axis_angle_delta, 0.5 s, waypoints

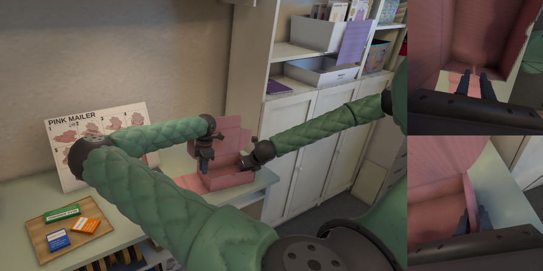R 814 -178 25, 60 -2 -80, -5 -100 -1, 20. L 816 33 71, -2 0 -100, -100 5 2, 23. Base. Camera -66 473 782, 78 -39 -49, -42 -91 4

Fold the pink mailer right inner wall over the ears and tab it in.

right position: 0.3 -0.1 -1.5; rotation: -0.24 -0.97 0.06 2.2; gripper: 0.8
left position: 0.0 0.0 -0.8; rotation: -0.19 0.98 -0.02 0.3; gripper: 2.3
base: 0.0 0.0 0.0
